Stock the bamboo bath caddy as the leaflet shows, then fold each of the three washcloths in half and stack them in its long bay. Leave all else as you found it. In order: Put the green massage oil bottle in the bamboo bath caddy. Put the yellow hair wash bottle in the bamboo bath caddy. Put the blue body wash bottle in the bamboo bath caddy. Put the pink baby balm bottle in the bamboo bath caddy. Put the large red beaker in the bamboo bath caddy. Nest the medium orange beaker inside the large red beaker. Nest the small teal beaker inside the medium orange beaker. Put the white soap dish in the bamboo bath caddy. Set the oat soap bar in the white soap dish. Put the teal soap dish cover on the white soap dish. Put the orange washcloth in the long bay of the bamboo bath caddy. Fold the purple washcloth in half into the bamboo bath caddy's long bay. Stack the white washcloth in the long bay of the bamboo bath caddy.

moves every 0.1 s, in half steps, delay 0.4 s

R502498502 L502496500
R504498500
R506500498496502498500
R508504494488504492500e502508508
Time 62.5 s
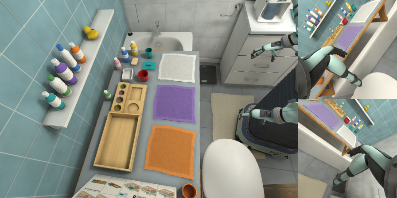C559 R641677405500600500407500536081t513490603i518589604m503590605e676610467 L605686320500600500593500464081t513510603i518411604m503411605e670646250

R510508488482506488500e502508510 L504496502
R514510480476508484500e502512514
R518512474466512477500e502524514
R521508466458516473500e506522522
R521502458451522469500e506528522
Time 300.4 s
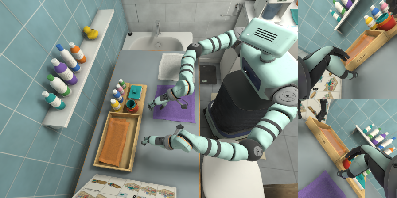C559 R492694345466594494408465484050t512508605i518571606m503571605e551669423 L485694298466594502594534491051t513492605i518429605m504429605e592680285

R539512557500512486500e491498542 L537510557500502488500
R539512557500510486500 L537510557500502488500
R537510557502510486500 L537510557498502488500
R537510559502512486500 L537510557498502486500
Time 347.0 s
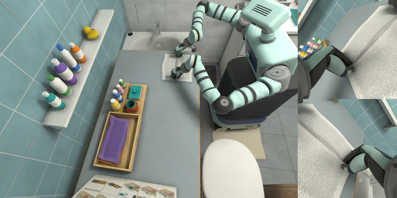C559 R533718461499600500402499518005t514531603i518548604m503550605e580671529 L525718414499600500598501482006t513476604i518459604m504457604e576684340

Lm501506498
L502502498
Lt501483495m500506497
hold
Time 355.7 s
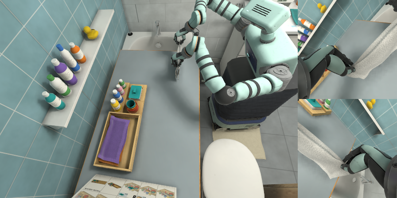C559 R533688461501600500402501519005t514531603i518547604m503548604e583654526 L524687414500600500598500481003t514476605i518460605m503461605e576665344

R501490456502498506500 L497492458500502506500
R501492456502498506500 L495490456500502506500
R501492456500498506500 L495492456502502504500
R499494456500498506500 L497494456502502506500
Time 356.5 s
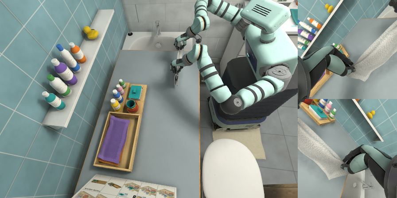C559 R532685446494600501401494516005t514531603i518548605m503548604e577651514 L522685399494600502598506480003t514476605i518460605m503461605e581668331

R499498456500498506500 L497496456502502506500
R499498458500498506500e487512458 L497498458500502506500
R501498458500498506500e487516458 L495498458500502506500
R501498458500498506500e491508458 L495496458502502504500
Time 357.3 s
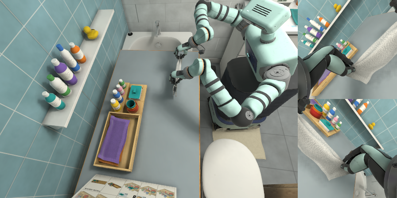C559 R530686426485599502402485513004t514531603i518548605m503548604e571651496 L518685380485599504596516477003t514476605i518460605m503461605e590672318

R499498460500498506500e497512458 L495496458502502506500
R499496458500496506500 L495498458500502506500e516518486
R501498458500496508500 L497498460500502506500
R501498458500498508500 L497496460502502506500
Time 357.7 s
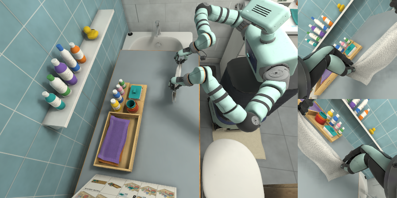C559 R529686416481598502402481511004t514531603i518548605m503548604e570651487 L517685370481598505595519476003t514476604i518460605m503461605e595674313

R501496458500498506500 L495494458502502506500
R501496458500498506500m501496499 L495496458500502506500
R501498458500496506500 L497498460500502506500
R501498460500496506500 L497496462502500506500
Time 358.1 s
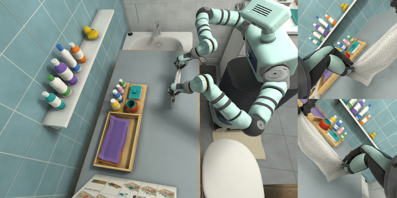C559 R528686406476597503403476508004t514531603i518548605m503548604e570653478 L515685360477597506594523475003t514476604i518460605m503461605e600676309

R501498464500498506500 L497496464502500506500
R500498474 L496496472m501506497
R502498484500498504500 L498496484500502502500
R502496494
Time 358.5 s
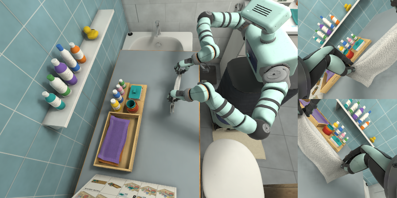C559 R528686397473596503404473507004t514531603i518548605m503548605e572654468 L513685352474596507593527474003t514476604i518460605m503461605e605677305

L502496500
hold
hold
hold
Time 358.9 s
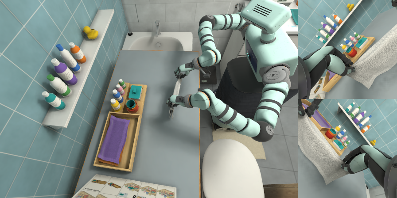C559 R527686390469595503405469505004t514531603i518548605m504548605e573655462 L512685344471595509591531473003t514476604i518460605m504460606e607678304

hold
R502496504 L504496504
R504496506 L504496506
hold
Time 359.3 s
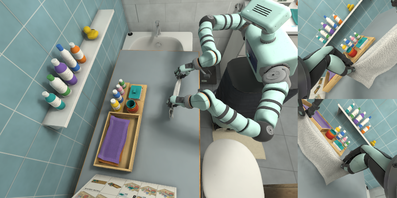C559 R527686389469595503405469505004t514531603i518548605m504548605e573655462 L512685344471595509591531473003t514476604i518460605m505460606e608678303

hold
hold
hold
B504502502
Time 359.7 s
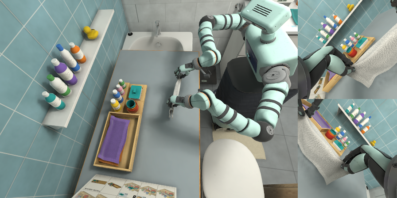C559 R527686389469595503405469505004t514531603i518548605m504548605e573655462 L512685344471595509591531473003t514476604i518460605m505460606e608678303

B513506506
R498500500 L498498500 B524512510
B534517515
B542521518
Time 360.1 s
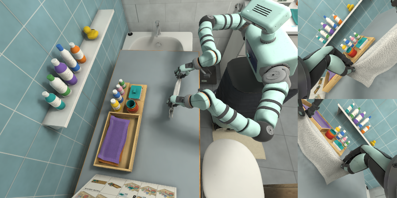C559 R527686390469595503405469505004t514531603i518548605m504548605e573655462 L512685344471595509591531473003t514476604i518460605m505460606e608678303

B548524521
B552527523
B554528524
Rm500496498 B554527524
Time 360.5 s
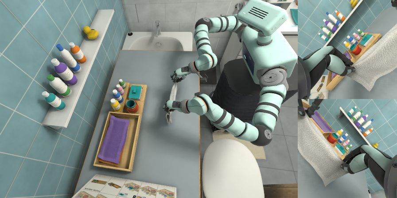C559 R521686383469595502405469503004t514531603i518548605m504548605e563655454 L507684337470595508592531475003t514476604i518460605m505460606e601678297

B551525523
B546523521
B539520517
B531516513
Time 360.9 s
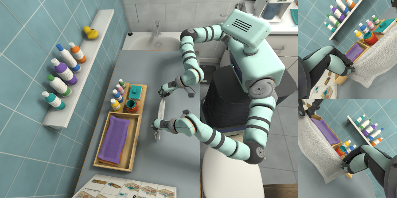C559 R500686356469595499405469496004t515531603i518548605m504548605e539655433 L490685310470595506594531482003t513476604i518460605m505460606e589678279

B521511509
B510505505
hold
hold
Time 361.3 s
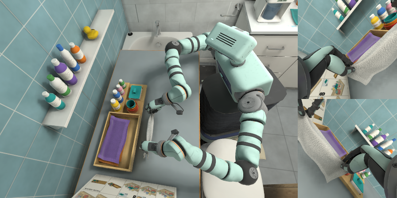C559 R485687334469595498405469490004t515531603i518548605m504548605e519655413 L477686287470595504595531488003t513476604i518460605m505460606e579677262

hold
hold
hold
hold
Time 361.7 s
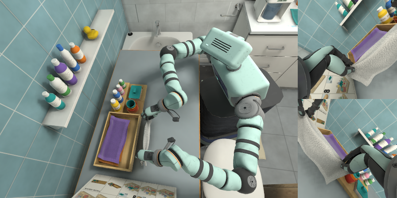C559 R481686327469595497406469488004t515531603i518548605m504548605e514655407 L475685280470595504595531490003t513476604i518460605m505460606e576677257

hold
L504494504
hold
hold
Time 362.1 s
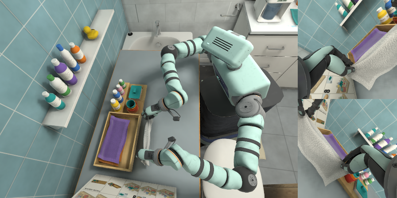C559 R481686327469595497406469488004t515531603i518548605m504548605e514655407 L475685280470595504595531490003t513476604i518460605m505460606e576678257

hold
hold
hold
hold
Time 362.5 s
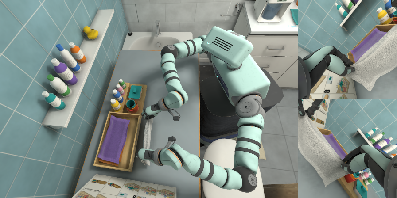C559 R481686328469595497406469488004t515531603i518548605m504548605e514655407 L475685280469595503595531490003t513476604i518460605m505460606e576678257

hold
hold
hold
hold
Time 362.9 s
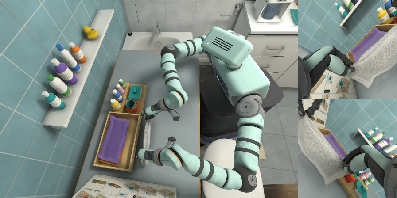C559 R481686327469595497406469488004t515531603i518548605m504548605e514655407 L475685280469595504595531490003t513476604i518460605m505460606e576678257

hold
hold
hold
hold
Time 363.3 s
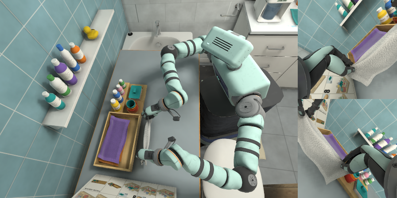C559 R481686327469595497406469488004t515531603i518548605m504548605e514655407 L475685280469595503595531490003t513476604i518460605m505460606e576678257

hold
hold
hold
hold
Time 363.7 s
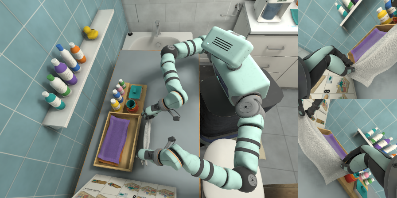C559 R481686327469595497406469488004t515531603i518548605m504548605e514655407 L475685280469595503595531490003t513476604i518460605m505460606e576678257

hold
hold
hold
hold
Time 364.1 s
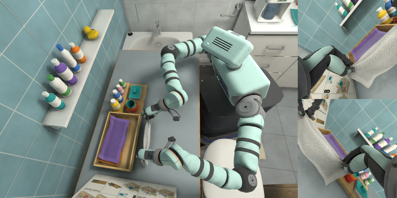C559 R481686327469595497406469488004t515531603i518548605m504548605e514655407 L475685280469595503595531490003t513476604i518460605m505460606e576678257

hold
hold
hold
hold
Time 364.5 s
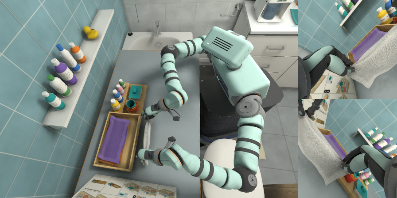C559 R481686327469595497406469488004t515531603i518548605m504548605e514655407 L475685280469595503595531490003t513476604i518460605m505460606e576678257

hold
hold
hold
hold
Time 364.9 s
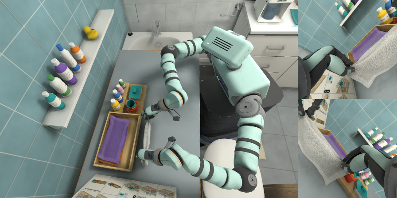C559 R481686327469595497406469488004t515531603i518548605m504548605e514655407 L475685280469595503595531490003t513476604i518460605m505460606e576678257

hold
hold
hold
R498498504 L498496502
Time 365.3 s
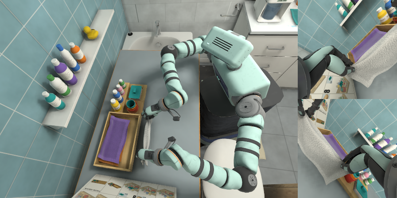C559 R481686327469595497406469488004t515531603i518548605m504548605e514655407 L475685280469595503595531490003t513476604i518460605m505460606e576678257

R494498504500500502500 L492498504500500502500
R486498504498498506500 L486498506500500506500
R480498506498498508500 L480498506500500508500
R478498508500498508500 L478500504500498508500
R476498506498498508500 L476500504500498508500
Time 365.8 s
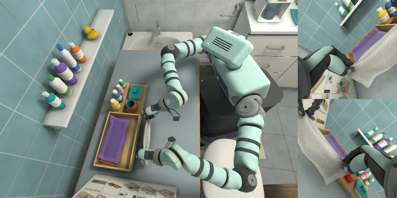C559 R481686328469595497406469488004t515531603i518548605m504548605e514655407 L475685280469595504595531490003t513476604i518460605m505460606e576678257

R476498506498500508500 L476500506500500508500
R476500506498500508500 L476500506500500508500
R476500506498498508500 L476500504500498508500
R476498506498498508500 L476500506500498508500
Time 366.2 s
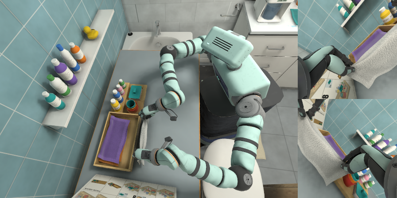C559 R477687328465593496407464487004t515531603i518548605m504548605e513656408 L470686281465594504593535491003t513476604i518460605m505460606e573680258

R476498506498498508500 L476500506500500508500
R476498508498498508500 L476500506500500508500
R476500508498498508500 L476500506500498508500
R478502506498498506500 L476502506500500508500
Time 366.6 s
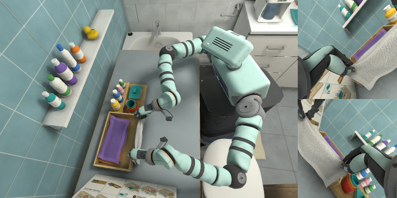C559 R470687329459591495410459487004t515531603i518548605m504548605e512658410 L464687281460592504591540491003t513476604i518460605m505460606e569683260

R478504506500500506500 L476504506500500508500
R476504506 L478504506500500506500
R476506506498500504500 L478506506500500504500
R478506508498500504500 L476506506500500504500
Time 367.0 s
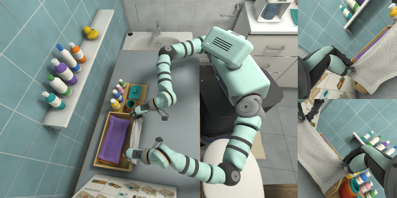C559 R464688329454589493412454486004t515532603i518549605m504548605e510660411 L458687282455589504589545492003t513475604i518460605m505460606e565685263

R478508508498500504500 L476506508500500504500
R478508508500500506500 L478506506500498504500
R478506508 L478506506500498506500
R478506506498500504500 L478506506500500506500
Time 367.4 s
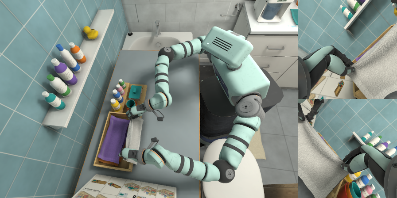C559 R459689330452587492414451487004t515532603i518549605m504548605e510662412 L452689283451587504587549492003t513475604i518460605m505460606e561688265

R478506506498500504500 L478506506500500504500
R478508508500500504500 L478506508500500504500
R478508508500498504500 L478506506500500504500
R478508506498500504500 L478508506500500504500
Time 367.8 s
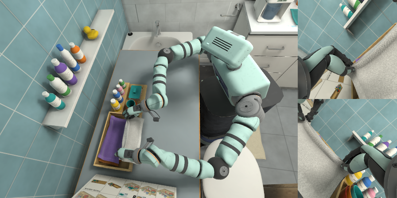C559 R453692331449586493415449487004t515532603i518549605m504548605e509664412 L446692284449586504585551492003t513475604i518460605m505460606e557690269

R478510506498500504500e502508492 L480510506500500504500
R480512506 L480510506500500504500
R480510508500500502500 L480510506
R482510508500500504500 L480512508500498504500
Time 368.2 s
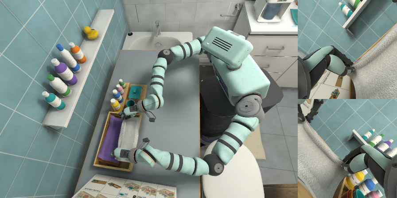C559 R447694332447584492417446487004t515532603i518549605m504548605e509666412 L441694284447584505584554492003t513475604i518460605m505460606e553691272

R482512506 L482512506
R480514506498500502500 L482512506500500502500
R480512508 L480510506
R480512508500500504500 L480510506500500504500
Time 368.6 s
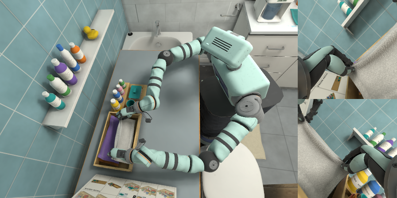C559 R442697332445583492418445487004t515532603i518549605m504548605e509668411 L435697285445583505583555492003t513475604i518460605m505460606e550692276

R480512506 L480510506
R482512506 L482510506
R482512508498500502500 L484510508500500502500
R484510506 L484510508
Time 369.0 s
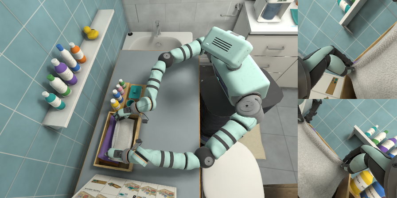C559 R438700333444582491418443487004t515532603i518549605m504548605e509671410 L431700286444582505582557493003t513475604i518460605m505460606e546693280

R490506506500500502500 L490506506
R494502506 L496504504498498502500
R498500504500500502500
hold
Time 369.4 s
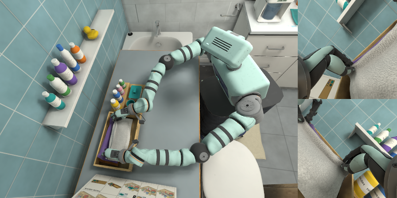C559 R432704334443581491420442488004t515532603i518549605m504548605e510674408 L425704286442581505581558493003t513475604i518460605m505460606e542693286

hold
hold
hold
hold
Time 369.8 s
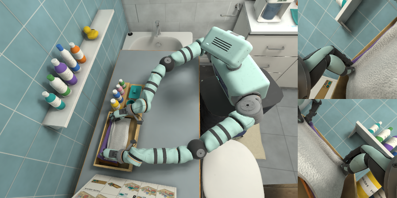C559 R429706334442581491420441487004t515532603i518549605m504548605e511675407 L423706287441581505581559493003t513475604i518460605m505460606e540692289

hold
R506496504 L508494506
hold
L508494504
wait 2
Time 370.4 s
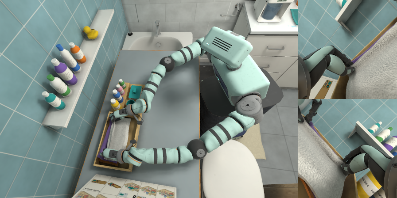C559 R429706334442581491420441488004t515532603i518549605m504548605e511675407 L423706287441581504581559493003t513475604i518460605m505460606e540692289

L504496504
R502496506 L502494506
R500494506 L500492506
L498490506
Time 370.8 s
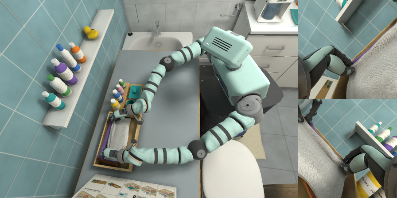C559 R430706334442581491420441488004t515532603i518549605m504548605e511675407 L423706287441581504581559493003t513475604i518460605m505460606e540692288

R500494504 L496490506
L496490504
R500496504 L496490506
R500496504 L498490506
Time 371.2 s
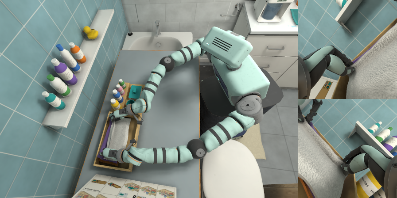C559 R429706334442581491420441488004t515532603i518549605m504548605e511675407 L422705287441581504581559493003t513475604i518460605m505460606e539692289

R500496506 L500490506
hold
L506494504
R504496504
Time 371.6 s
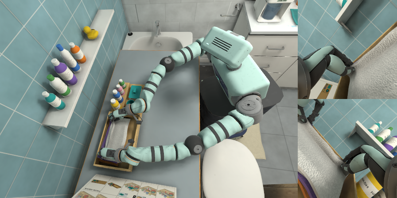C559 R428705334442581491420441488004t515532603i518549605m504548605e511675406 L420704287441581505581559493003t513475604i518460605m505460606e537689293

hold
hold
hold
hold
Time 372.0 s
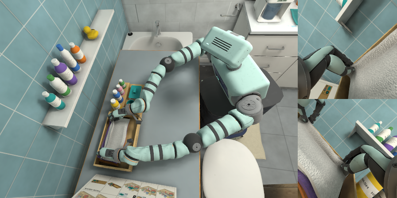C559 R428705334442581491420441488004t515532603i518549605m504548605e511675406 L419704287441581504581559493003t513475604i518460605m505460606e535687295

L510496506
hold
L510494504
hold
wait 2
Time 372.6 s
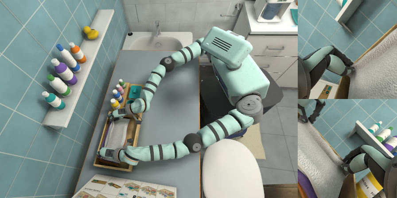C559 R428705334442581491420441488004t515532603i518549605m504548605e511675406 L419704287441581504581559493003t513475604i518460605m505460606e535688295

Rt499505498i500496498m500500499 Lt501489497i499504498m499500498
Rt498494501i500505500m500507500 Lt500499499i500490501m499488499
Rt498487501i500511500m500512500 Lt500506500i500483501m499484499
Rt498486502i500512501m500512501 Lt500508501i500481500m500486500
Rm500507500 Lt500508501i500485499m500488500
Ri500503500m500503500 Li500493500
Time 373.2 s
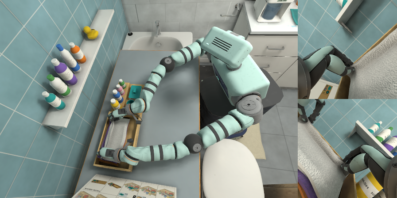C559 R428705334442581491420441488004t515532603i518549605m504548605e511675406 L419704287441581504581559493003t513475604i518460605m504459606e536688294

Rt500499500 Lt500501500i500498500
Lm500499500
hold
hold
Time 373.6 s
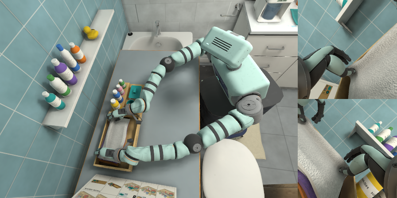C559 R428705334442581491420441488029t513519604i518560606m504560605e511675406 L419704287441581504581559493026t513481605i518441605m504443606e536688294

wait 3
L508496504500502500500
hold
hold
L508494506
hold
